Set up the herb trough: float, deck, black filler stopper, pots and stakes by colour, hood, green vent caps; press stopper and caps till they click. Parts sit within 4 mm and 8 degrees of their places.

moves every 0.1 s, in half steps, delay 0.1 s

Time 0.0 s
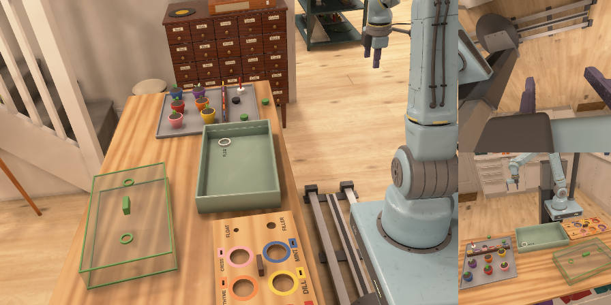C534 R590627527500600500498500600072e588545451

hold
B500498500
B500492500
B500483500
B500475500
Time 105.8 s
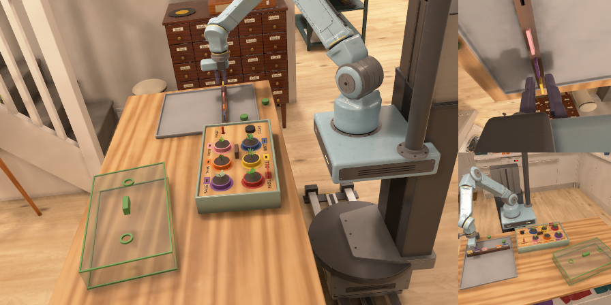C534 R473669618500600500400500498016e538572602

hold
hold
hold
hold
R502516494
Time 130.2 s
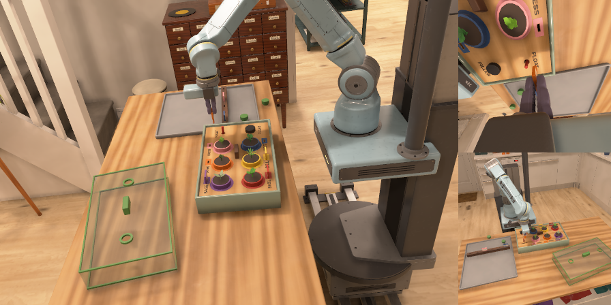C534 R466653529500600501400500500004e528560564

R484496393
R484500395500502500500
R486520402
R490540417
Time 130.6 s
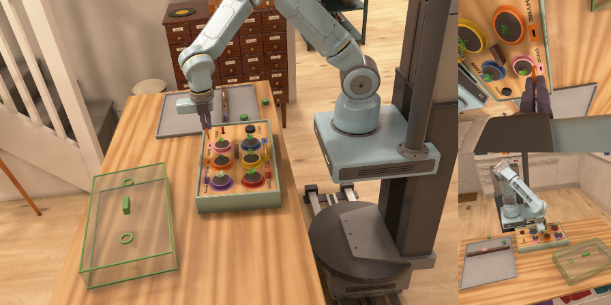C534 R463654503500600501400500502004e518566548

R495548448e464534474
R498544479
R499528498
R500514500
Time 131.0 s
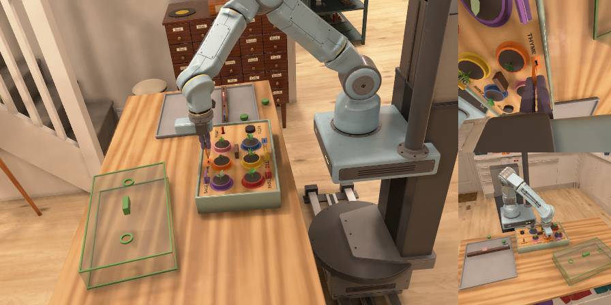C534 R462663496500600501400500502004e513571544

R500504500
hold
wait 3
R500502500
R498506499
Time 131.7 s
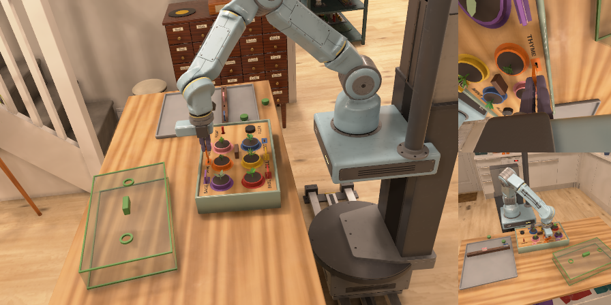C534 R462664495500600501400500502004e512572544

R498510499
R498510499500502500500
R500510500
R500510500
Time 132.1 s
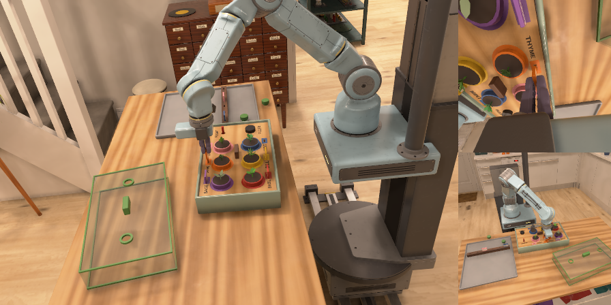C534 R462666495500600501400500503004e511573544

R500512500
R500512500
R500510500
R502510501
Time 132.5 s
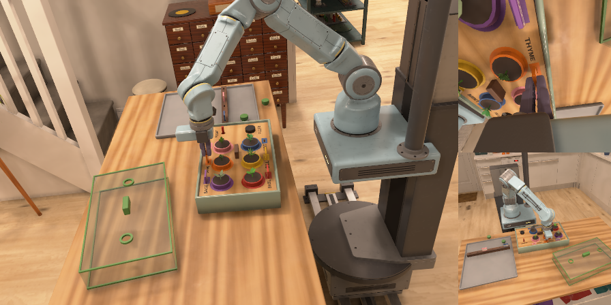C534 R462668495500600501400500503004e510574544

R502510501
R500510500
R500508500
hold
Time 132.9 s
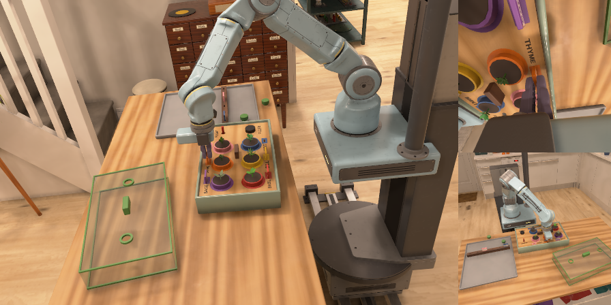C534 R462670495500600501400500503004e509575543

hold
hold
R500500500500500500510
R500500500500500500503
hold
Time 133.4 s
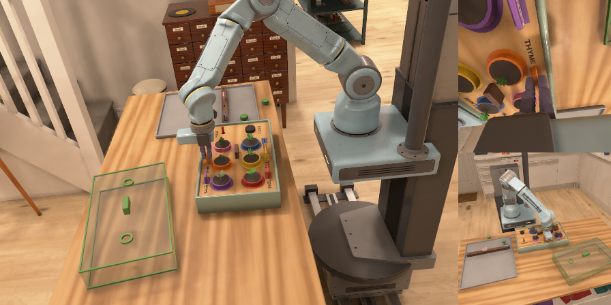C534 R462670495500600501400500503011e509575543

hold
hold
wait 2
R502496501
R502486501
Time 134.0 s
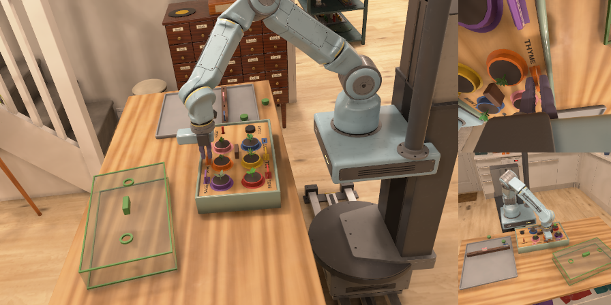C534 R462670496500600501400500503008e509574543

R502464501
R503448509500500500508
R509458545500498500500
R512480583
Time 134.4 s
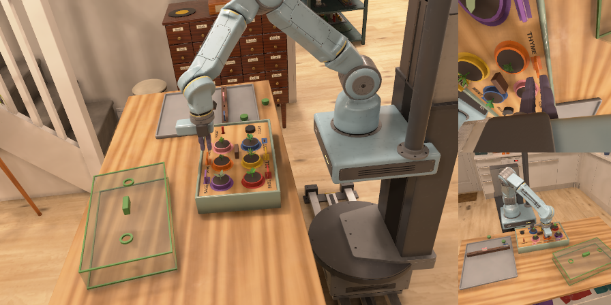C534 R463662497500600501400500502011e513571545

R514494605
R517504603500498500500
R517510608
R518510606500498500500
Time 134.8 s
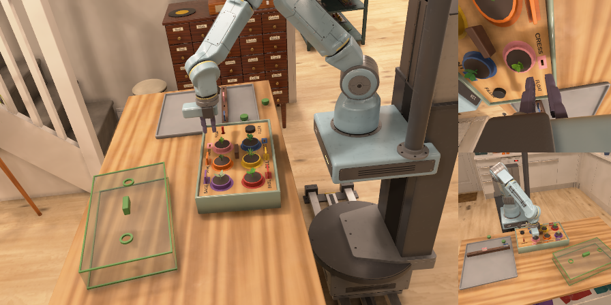C534 R466662520500600501400500501016e520565556

R517510603e528492561
R517510608500498500500
R517510610
R516510605
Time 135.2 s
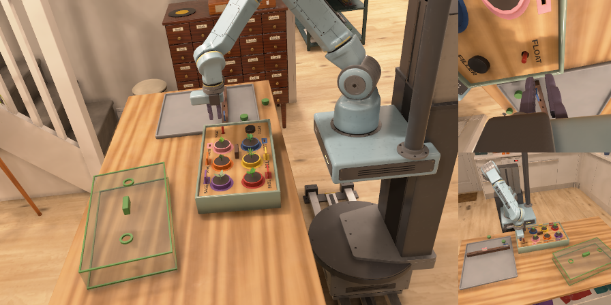C534 R470664543500600500400500500016e527563569

R517510608500498500500
R516512599
R512522571
R505532539
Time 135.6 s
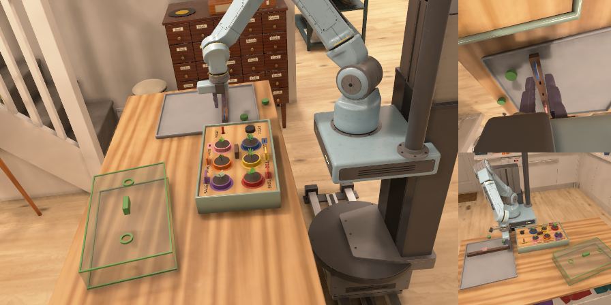C534 R473666566500600500400500499016e533562580

R504522516
R501506504
hold
hold
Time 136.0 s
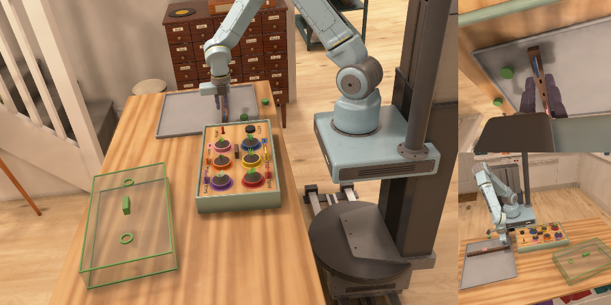C534 R474670569500600500400500499016e532564583

hold
R502516494
R501532490500498500500
R498532491
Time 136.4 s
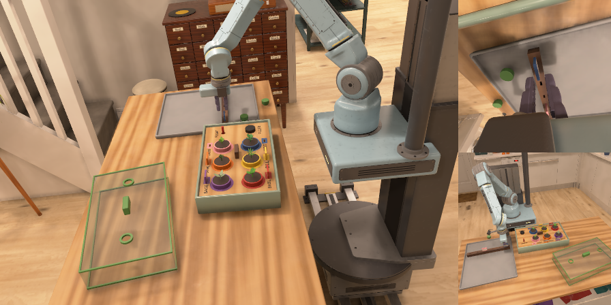C534 R474673568500600500400500498016e531565583

R497522497
R498512499
hold
hold
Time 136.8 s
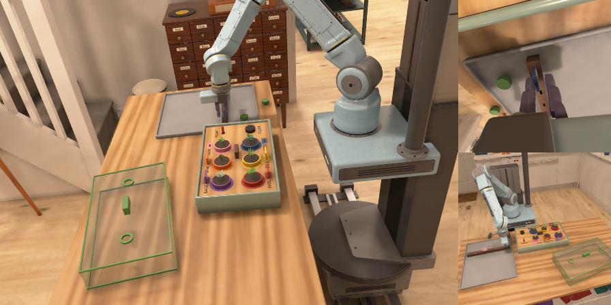C534 R474677567500600500400500498016e528567583

R500500500500500500484
hold
hold
hold
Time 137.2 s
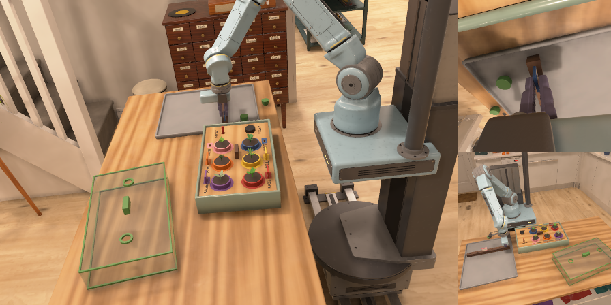C534 R474677567500600500400500498005e528567583

hold
hold
hold
hold
R500476500
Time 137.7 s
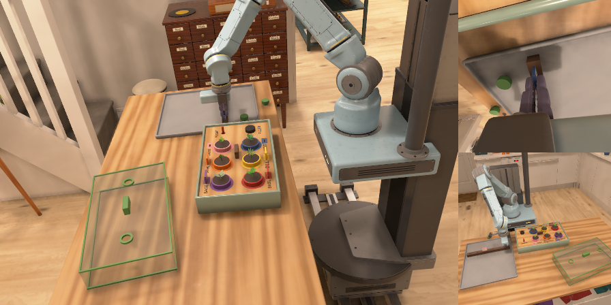C534 R474677567500600500400500498004e528567583

R501450498
R508430488
R516426474
R532446449
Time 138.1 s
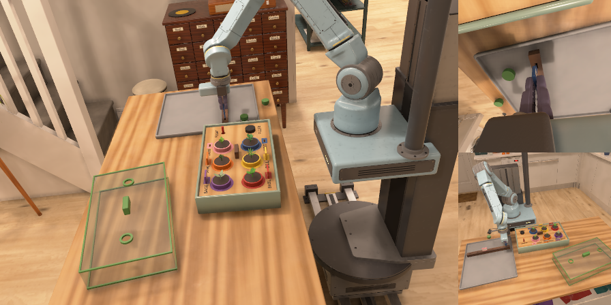C534 R475665565500600500400500498004e536560580

R547476429501502498500
R550492417
R552496418500502500500
R552498418
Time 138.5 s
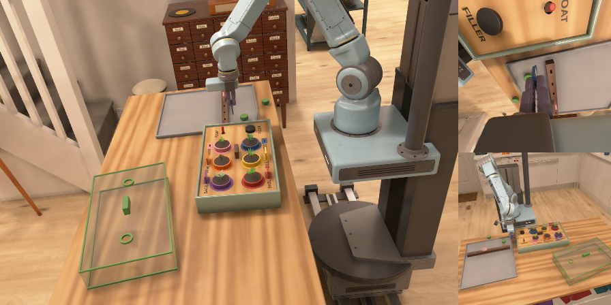C534 R485660550500600501400500499004e542554569

R552498418498502499500e515484463
R553498416498502499500e515486463
R552500418500504500500e514488460
R552500418e511488457
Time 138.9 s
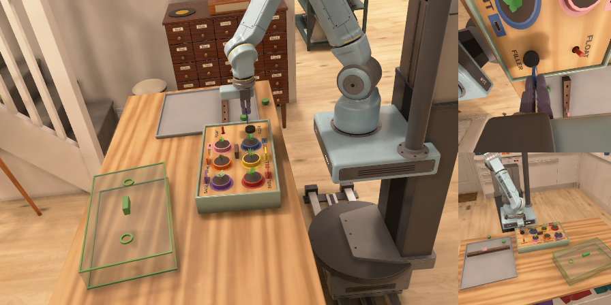C534 R496659532500600501400500501004e546550560

R548502425e508492461
R533514447
R516524474
R507520492
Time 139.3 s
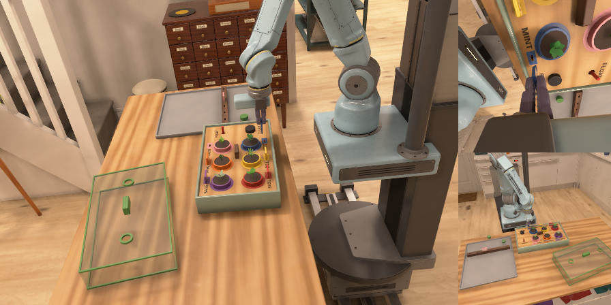C534 R505661518500600501400500501004e546549554

R503508497
hold
hold
hold
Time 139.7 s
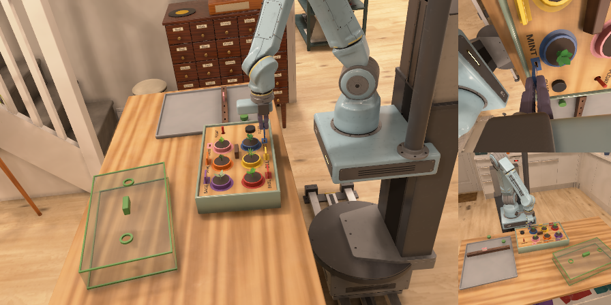C534 R506663517500600501400500501004e544550553

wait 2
R500504500500502500500
R498508499
R498512499
R500512500
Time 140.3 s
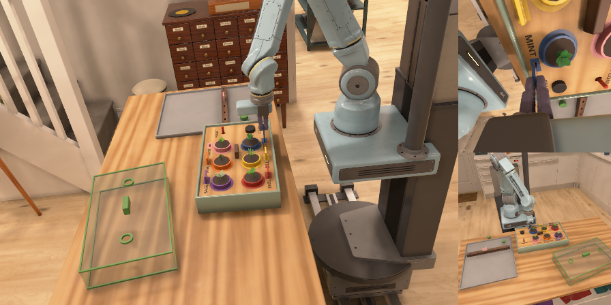C534 R506664517500600501400500502004e543551553

R500510500
R500510500
R500512500
R500512500
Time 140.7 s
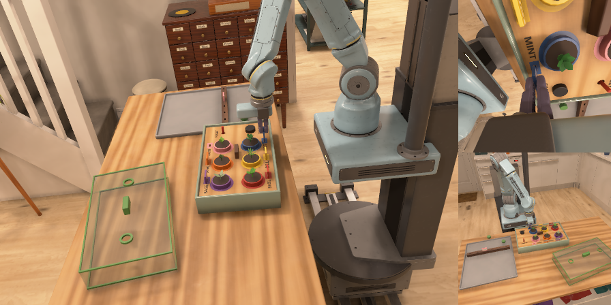C534 R506667517500600501400500502004e540552553

R500512500
R500512500
R500510500
R500510500
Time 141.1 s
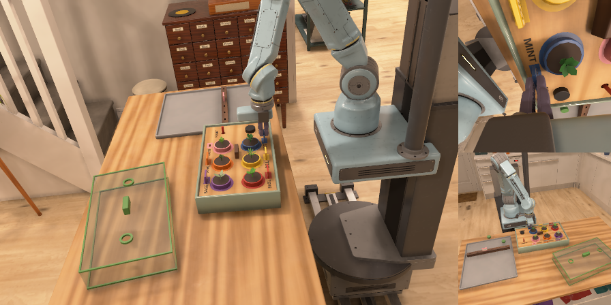C534 R506670517500600501400500502004e538553552

R500508500
hold
hold
hold
R500500500500500500510
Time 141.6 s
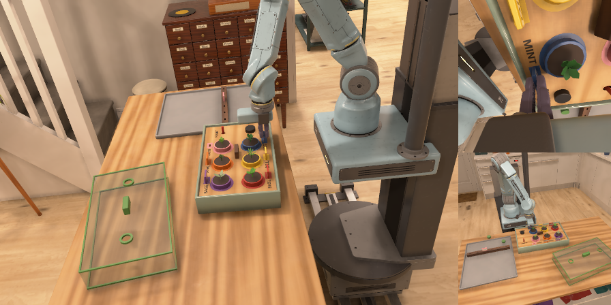C534 R506671517500600501400500502004e537554552

R500500500500500500503
hold
hold
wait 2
R502496501
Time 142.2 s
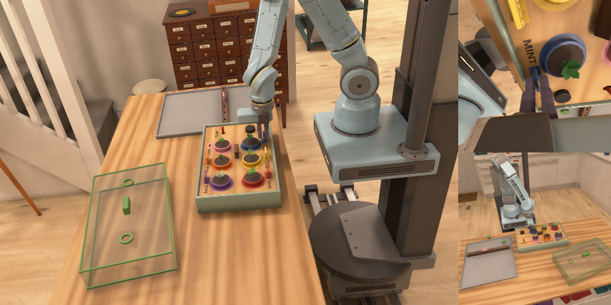C534 R506671517500600501400500502008e537554552

R504488501
R502466501
R498450506500500500508
R487452536
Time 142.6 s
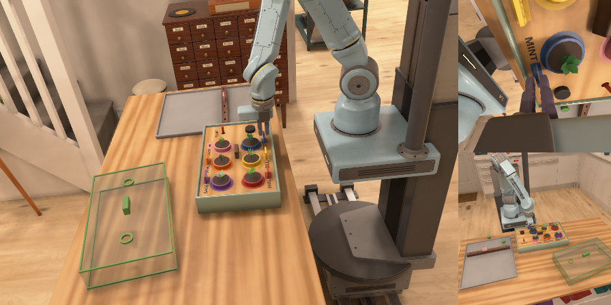C534 R506667517500600501400500502008e540552553

R475468568
R468490586
R465506594500498500500
R465514596
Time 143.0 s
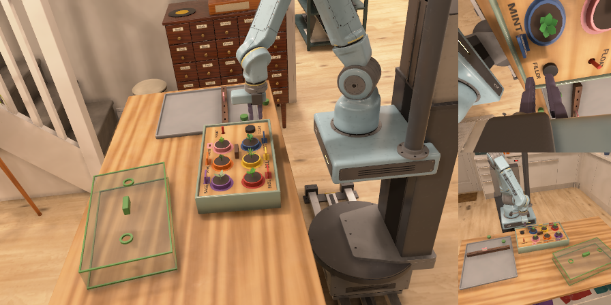C534 R500660532500600501400500502016e547550562

R464514598
R464514598500498500500
R464514598
R465514596
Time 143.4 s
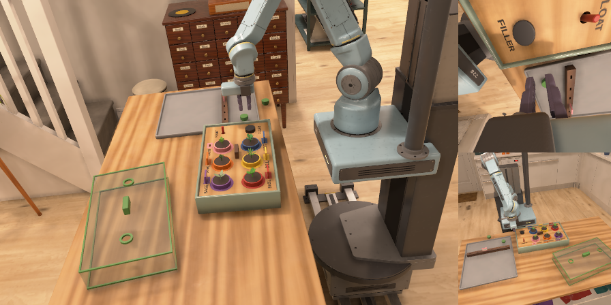C534 R493663551500600500400500501016e545553570

R465512596
R464512598502498501500e488528559
R465514596
R464514598
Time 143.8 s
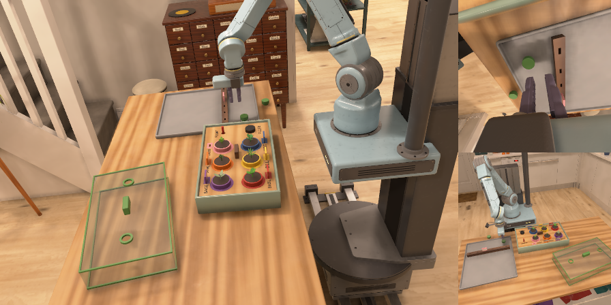C534 R485666573500600501400500500016e542558583

R464514598
R465514596499498502500
R466512590
R474510572
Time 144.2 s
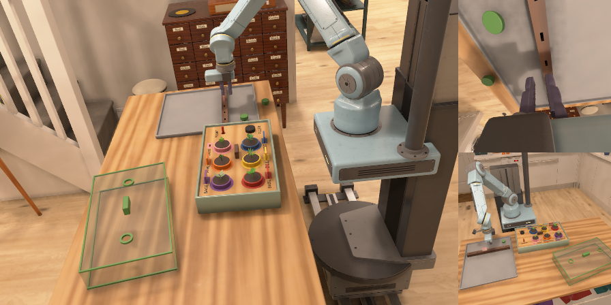C534 R477669594500600500400500499016e540566595

R480508551
R491504524
R498500508
hold
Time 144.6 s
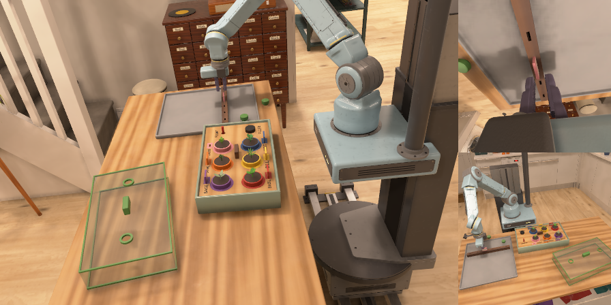C534 R473671606500600500400500499016e538571601

R500500500
hold
hold
R502514494501500498500
R503530490501498498500
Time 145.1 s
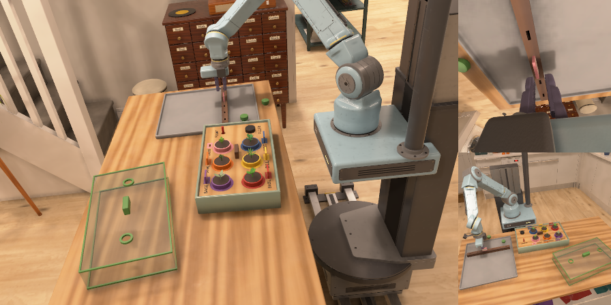C534 R473671606500600500400500499016e538571601

R498530491
R497522497
R496512499
hold
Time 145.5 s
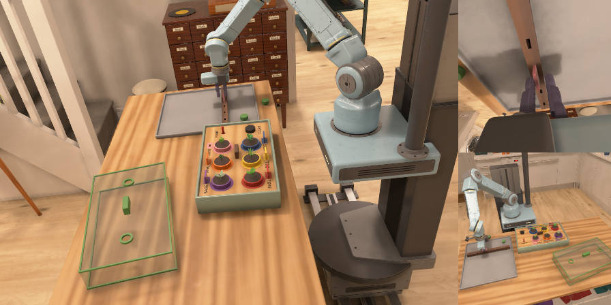C534 R473677605501600501400501498016e535573601

hold
R500500500500500500484
hold
hold
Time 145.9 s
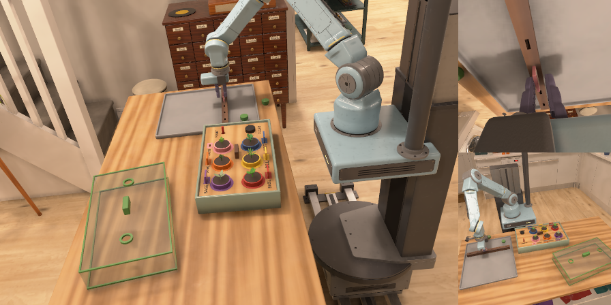C534 R473677605501600501400501498013e535574601

hold
hold
hold
hold
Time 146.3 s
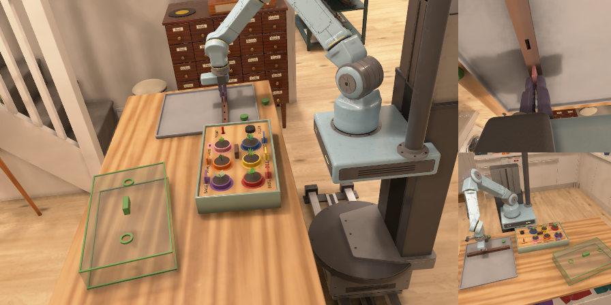C534 R473677605501600501400501498004e535574601

hold
R500474500
R501446496
R498430479
R492430456
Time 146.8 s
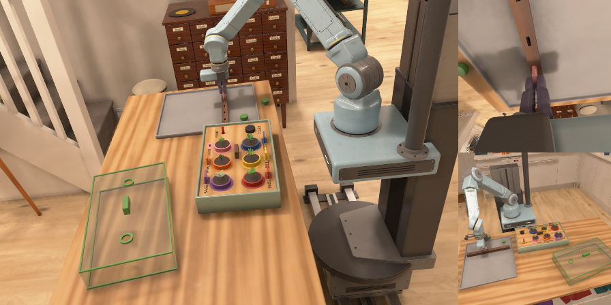C534 R473671605500600501400500498004e537571600

R490456428500502500500
R489482407
R488496396e481490461
R488498396
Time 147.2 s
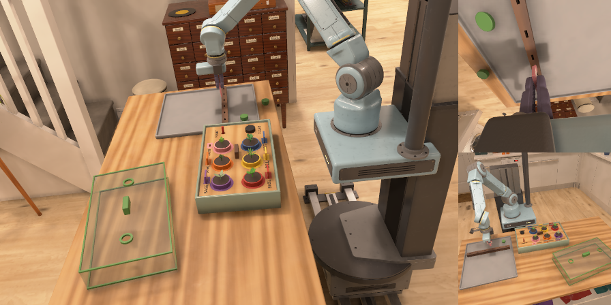C534 R471661590500600501400500499004e538564590

R489498398498502499500
R487498400
R487500400
R488500396500502500500
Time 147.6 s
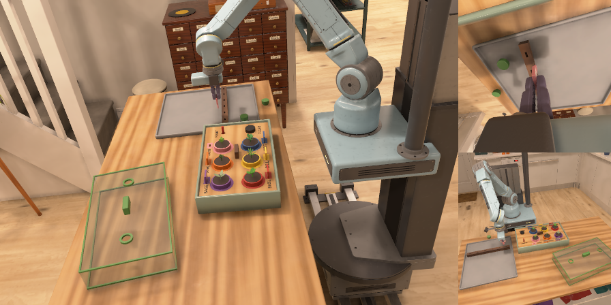C534 R468661567500600500400500500004e533563581

R489498398
R488498400
R488500400
R488500400500502500500
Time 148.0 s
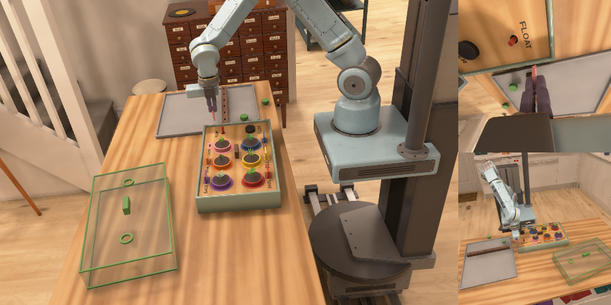C534 R466660544500600500400500501004e527563570

R487498400e468514455
R487500404
R493510435
R497520461
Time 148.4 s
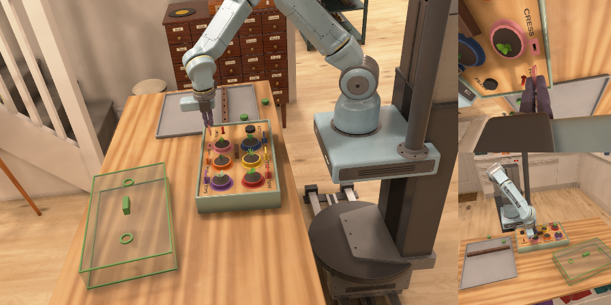C534 R463660521500600501400500502004e519566558

R498516485
R498508493
hold
hold
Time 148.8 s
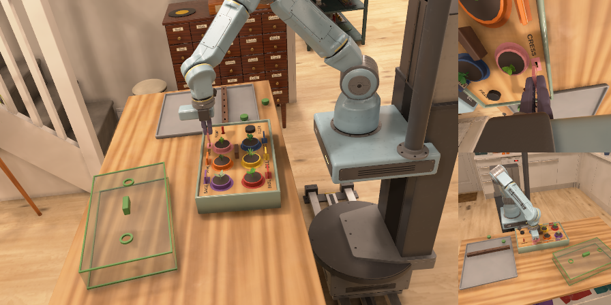C534 R462663517500600500400500502004e517568557

hold
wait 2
R500502500
R499508502502502501500
R499512502
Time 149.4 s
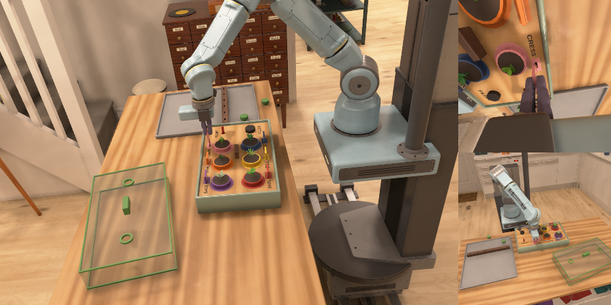C534 R462664518500600501400500502004e517568557

R500510500
R500510500
R500512500
R500512500
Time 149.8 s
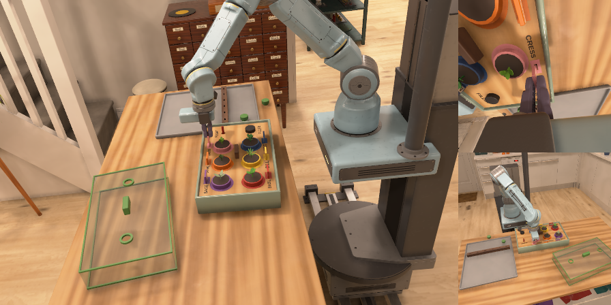C534 R462666518500600501400500502004e516569557

R500512500
R500512500
R500512500
R500510500
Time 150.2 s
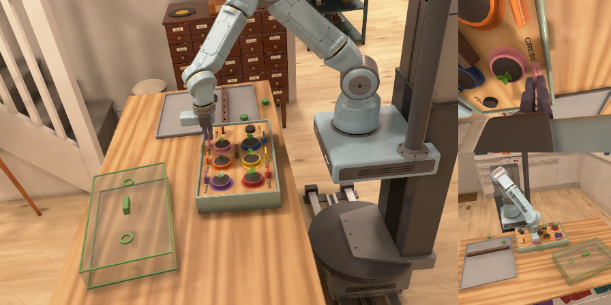C534 R462669518500600501400500502004e515570556

R500510500
R500508500
hold
hold
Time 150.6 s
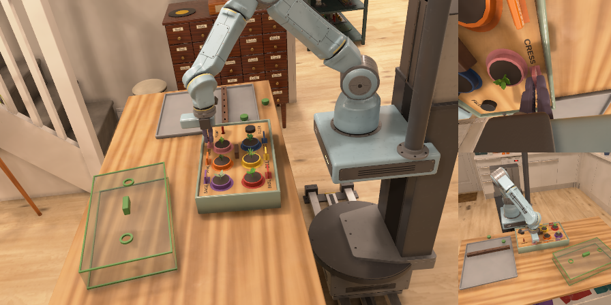C534 R462671518500600501400500502004e514571556

hold
R500500500500500500510
R500500500500500500503
hold
hold
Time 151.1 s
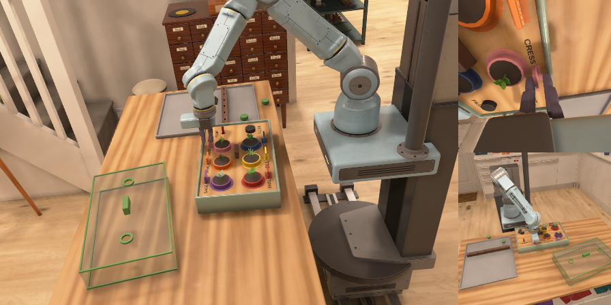C534 R462671518500600501400500502009e514571556

hold
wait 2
R502496501
R502488501500500500540
R496472499500502500540
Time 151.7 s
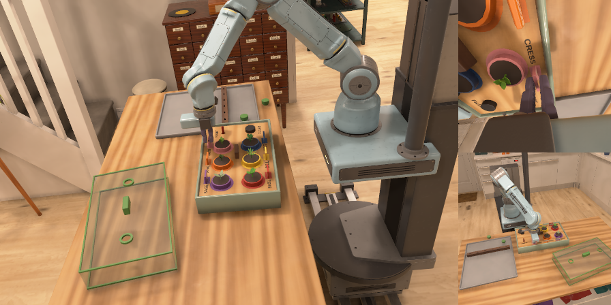C534 R462670518500600501400500502008e514570556

R489460497500508500540
R478470496498520501540
R473488494495530503537
R469498493497536503500
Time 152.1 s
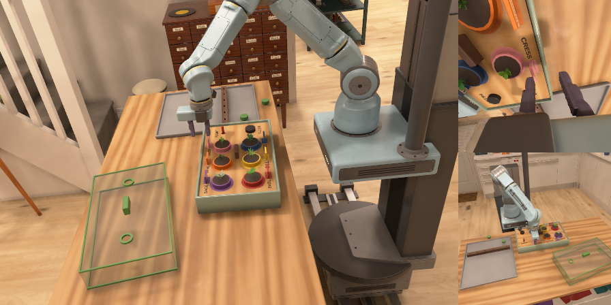C534 R460664517499600500401499510043e516568556

R465498491497536503500
R463496491497536503500
R462496495497538503500
R463496491497538503500
